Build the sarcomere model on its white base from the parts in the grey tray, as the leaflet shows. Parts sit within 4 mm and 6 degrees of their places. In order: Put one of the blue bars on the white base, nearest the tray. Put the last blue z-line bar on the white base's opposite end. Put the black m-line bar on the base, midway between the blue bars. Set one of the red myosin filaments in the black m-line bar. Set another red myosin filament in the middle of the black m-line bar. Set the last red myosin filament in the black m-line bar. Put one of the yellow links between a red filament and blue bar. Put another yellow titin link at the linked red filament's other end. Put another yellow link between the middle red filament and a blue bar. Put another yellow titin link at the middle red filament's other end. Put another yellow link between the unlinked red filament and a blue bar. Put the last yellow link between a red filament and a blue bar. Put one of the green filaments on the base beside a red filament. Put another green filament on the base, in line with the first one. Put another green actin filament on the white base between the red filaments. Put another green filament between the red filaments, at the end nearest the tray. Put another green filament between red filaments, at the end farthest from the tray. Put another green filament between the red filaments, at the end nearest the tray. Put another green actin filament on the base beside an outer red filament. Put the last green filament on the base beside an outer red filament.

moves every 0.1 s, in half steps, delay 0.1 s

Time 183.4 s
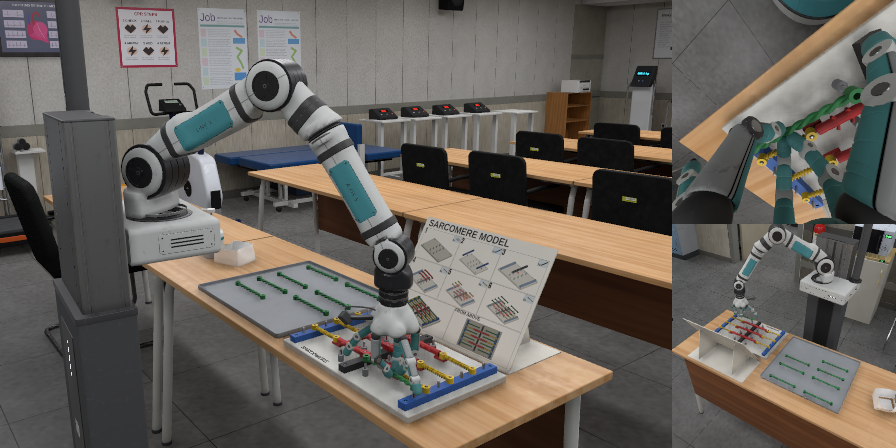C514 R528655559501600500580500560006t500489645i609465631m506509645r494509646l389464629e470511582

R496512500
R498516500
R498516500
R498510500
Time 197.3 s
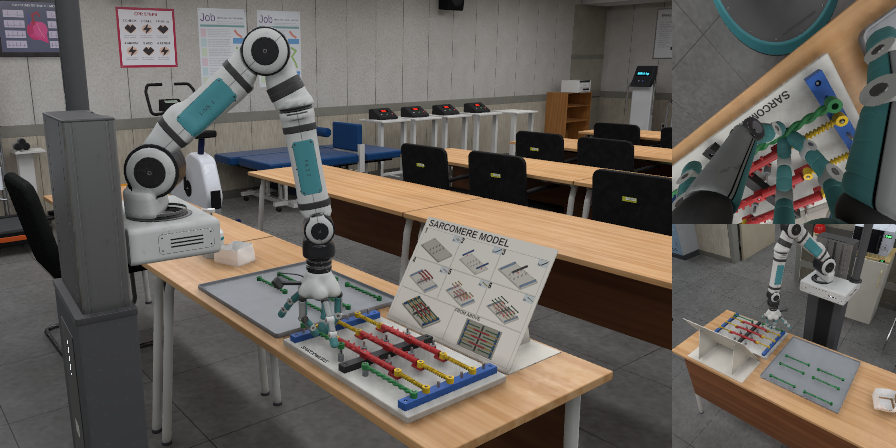C514 R489656613499600499581502559006t500489646i612464629m507509646r493509645l389464629e463495612

R500518500
R500512498
hold
hold
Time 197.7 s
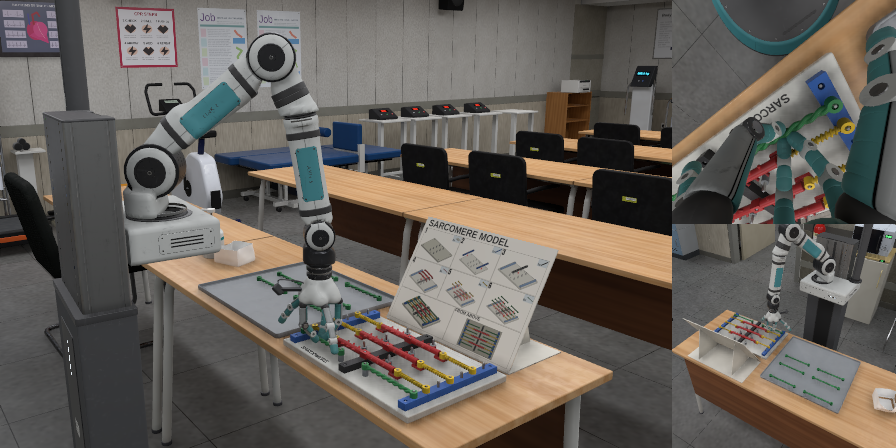C514 R489659613499600499581502559006t500489646i612464629m507509645r493509645l389464629e466498613

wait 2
Rt500519488m493485490r507486491
Rt500507496m498495497r502495497
Rt500499500m500501500r499500500
hold
Rm501500500r499500500
Rt500500499m501500499r499501499
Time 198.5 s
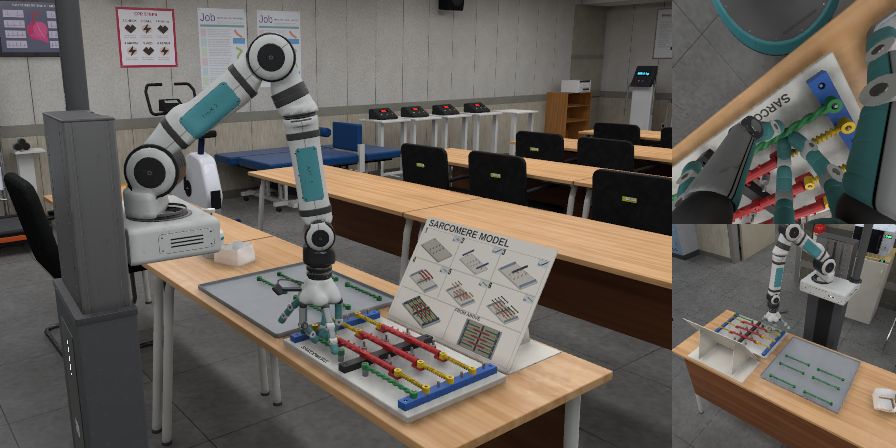C514 R489659613499600499581502559010t500487647i612464629m507511646r493511646l389464629e466497613

Rt500498499m502502499r498502499
Rt500497499m502503499r498503499
R498498500t500497500m503503500
Rm501501501r499501501
hold
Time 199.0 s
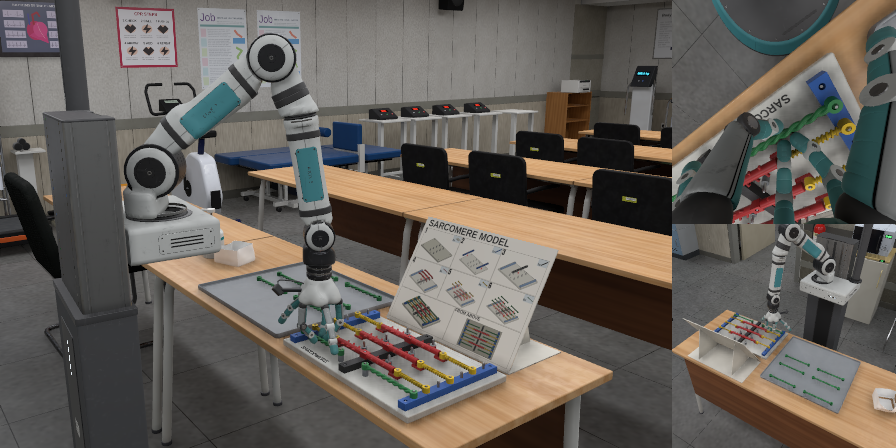C514 R489659613499600499581502559016t500484646i612464629m509513645r491513645l389464629e466498613

Rt500499500i501500500
hold
hold
R498482500
R497466506
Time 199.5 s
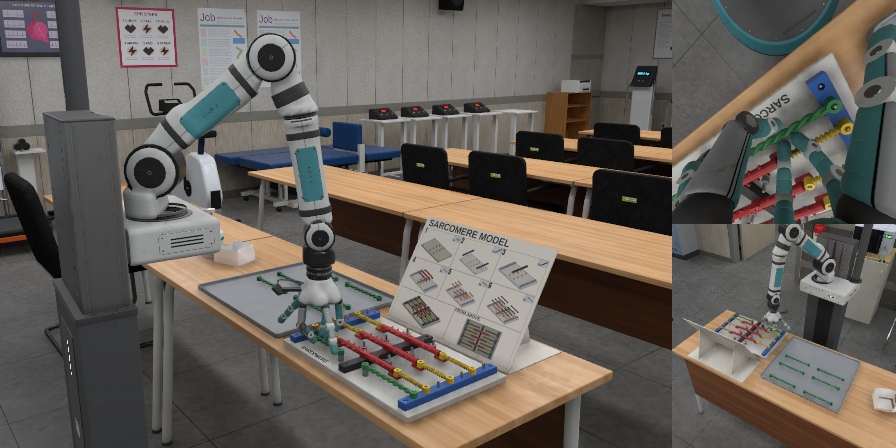C514 R489659613499600499581502559017t500483646i613464629m510514646r490514646l389464629e466498613

R489458529m500501501r499501501l499499500
R481462558t500499501
R472474583502498500500
R467486600
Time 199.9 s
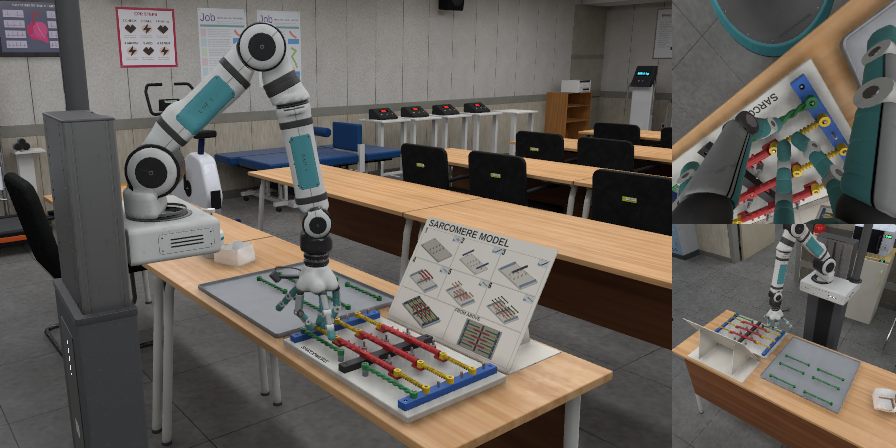C514 R486652620499600499581501559018t500483646i613464629m510514647r490514647l387463629e459491617

R466494606502500502500
R466498606
R466500606
R466498606504500500500
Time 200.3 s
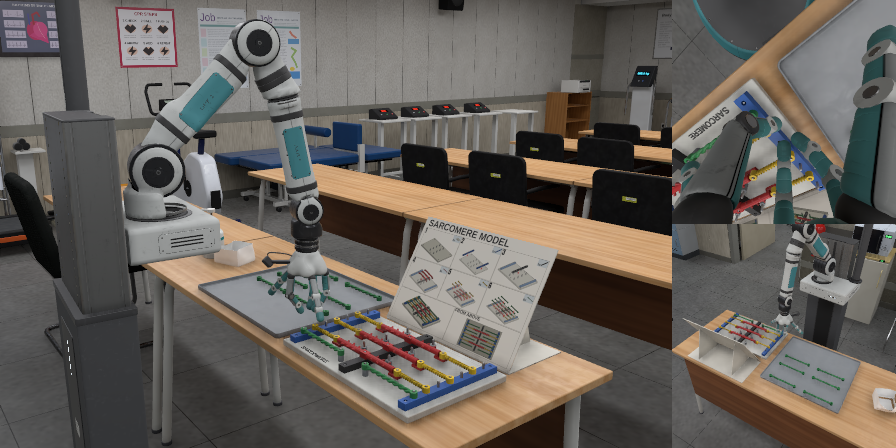C514 R479650641498600499581502559019t500482647i613464629m510515647r490514647l387463629e454490631

R466498606
R466500606504500502500
R466500606
R466498606
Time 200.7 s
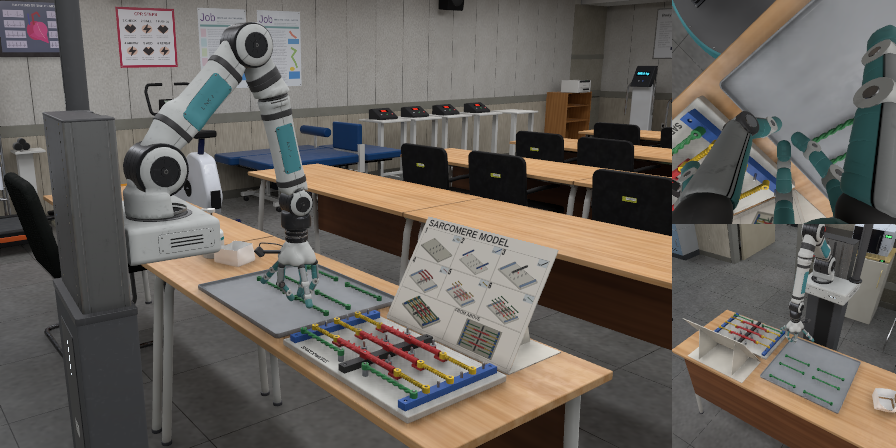C514 R472650664499600501581501559019t500482647i613464629m510515647r490514647l388463629e447491645

R466498606
R466498606504498502500
R468498606
R468498606
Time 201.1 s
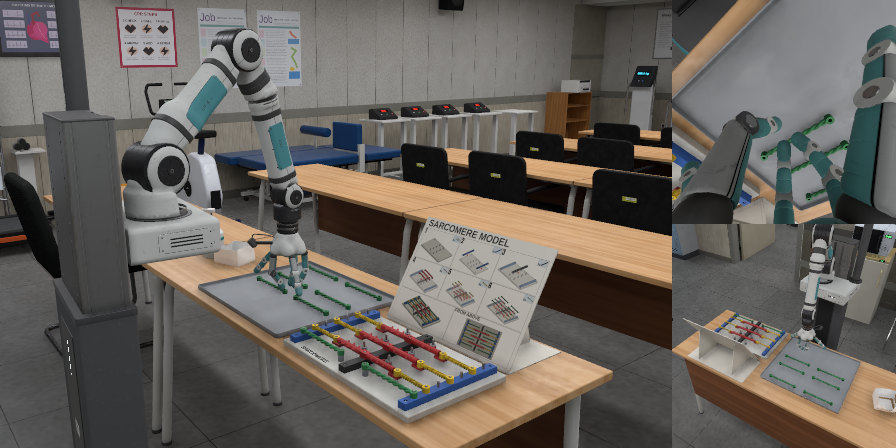C514 R464650687498600501580501559019t500482647i613464629m510515647r490514647l388463629e440493656

R466500606
R466498606504500502500
R468502604
R469508599
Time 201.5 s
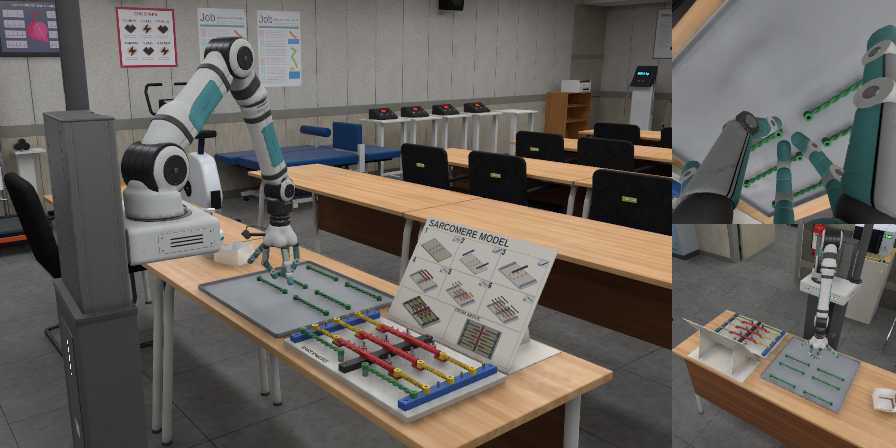C514 R457650710498600502580501560019t500482647i613464629m510515647r490514647l388463629e433498667

R472522589
R477534573
R484540544504500500500
R492538519
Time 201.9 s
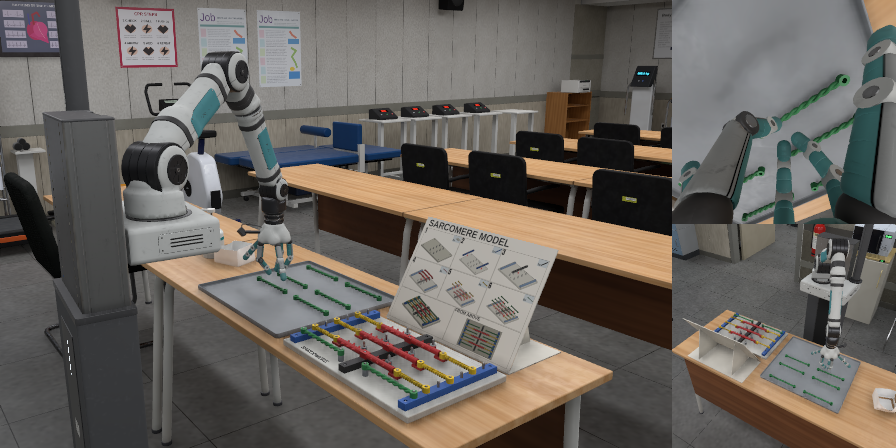C514 R450655730497600503580501560019t500482647i613464629m510515647r490514647l388463629e429507676

R498524504
hold
R500498498
hold
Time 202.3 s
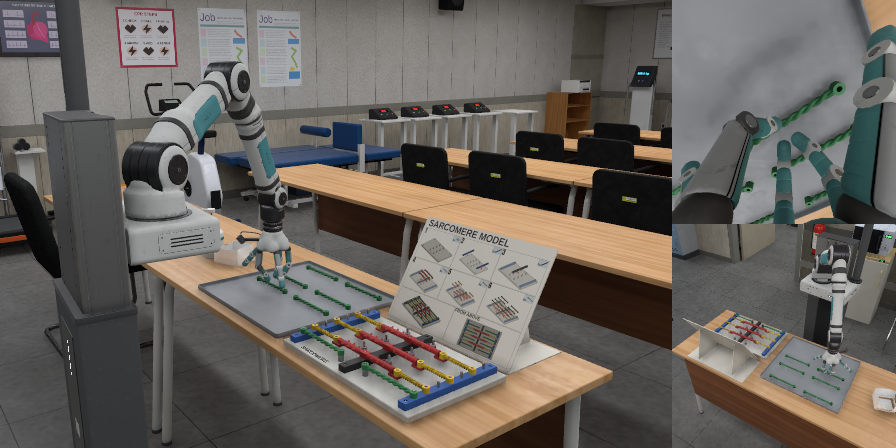C514 R449661732497600504580500560019t500482647i613464629m510515647r490514647l388463629e430512680

hold
hold
hold
R500496496
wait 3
R502512498
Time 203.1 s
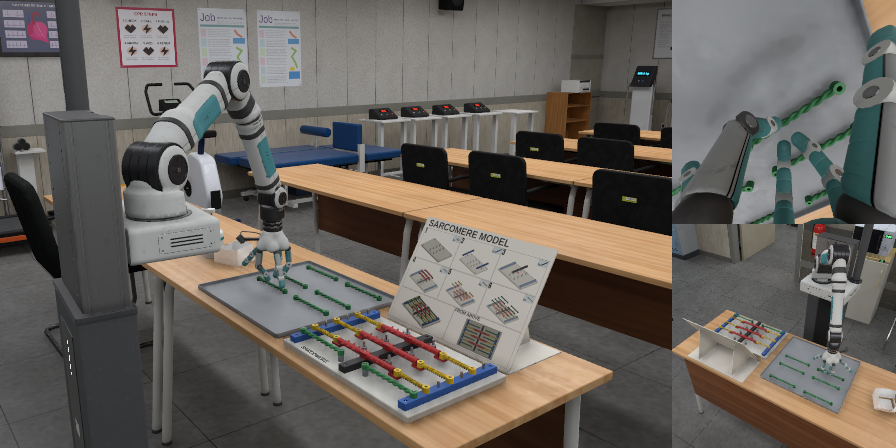C514 R449660732497600505580499560019t500482647i613464629m510515647r490514647l388463629e430511679

R502526498
R502528498500500502500
R500520498
hold
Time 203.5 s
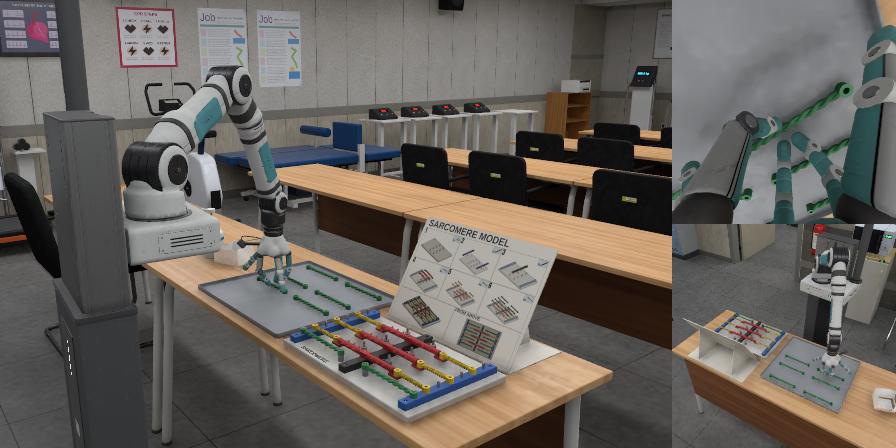C514 R450665732497600504580500560019t500482647i613464629m510515647r490514647l388463629e431515681

R500500498
hold
hold
Rt500504500m498496500r502497500
Rt500506500m497495500r503496500
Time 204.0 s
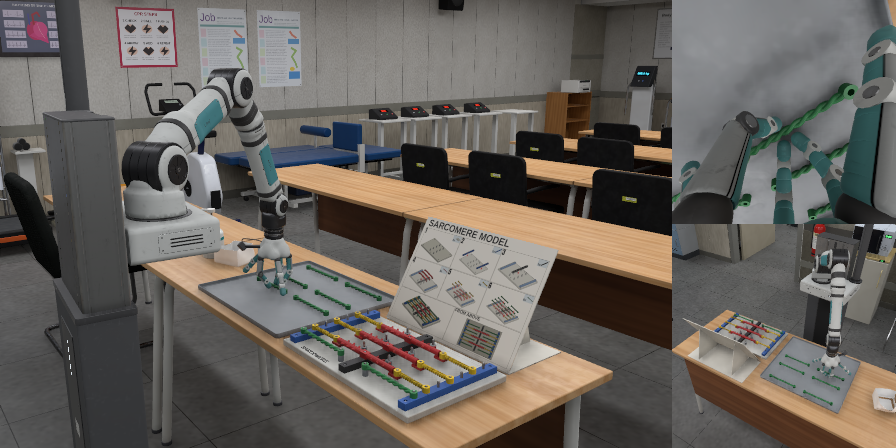C514 R450666732496600504580500560019t500482647i613464629m510514647r490514647l388463629e431516682

Rr503496500
Rt500505500m497496500r503495500
Rt500508495i498500501m495493495r505494496l501501501
Rt500517488i495502505m490486489r509488490l504502504
Rt500520485i494502505m489484487r511486487l506502505
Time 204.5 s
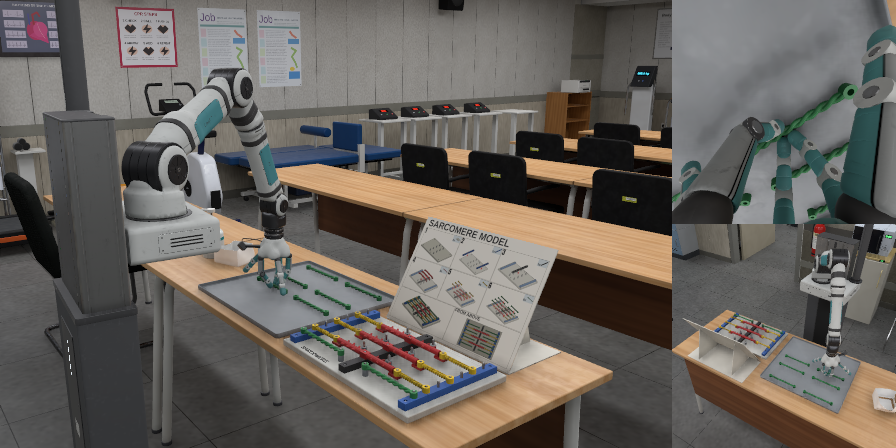C514 R450666732496600504580500560009t500487648i612464630m507510648r492510647l388463630e431516681

Rt500517488i494502505m491487490r509488490l506502505
R500490498t500522485i494502505m489484487r511485488l506502505
R500478498t500525482i494502505m487481484r512482485l506502505
R501460494t500526480i494502504m486480483r513481484l506502505
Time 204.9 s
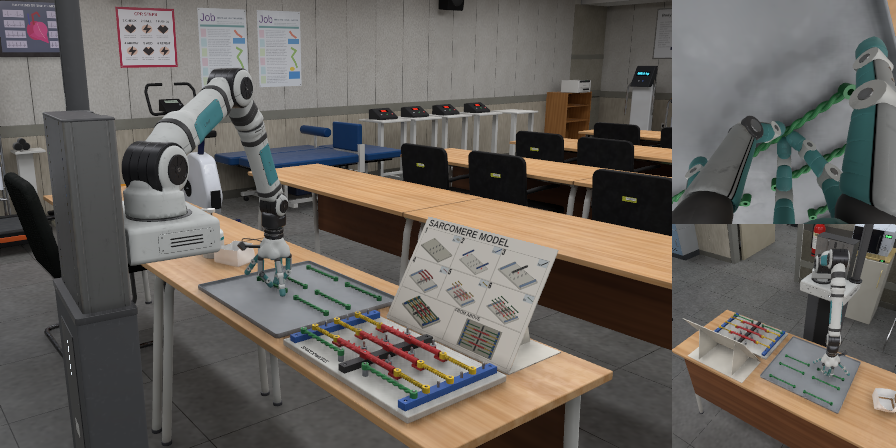C514 R450666732496600504580500560006t500489646i605466635m506509646r493509645l394466635e431515681

R505440487i494502504l506502504
R515434466i495501503m487479483l503501502
R530440439i494502504m487479482
R544458417i494502503r513480483l503501502
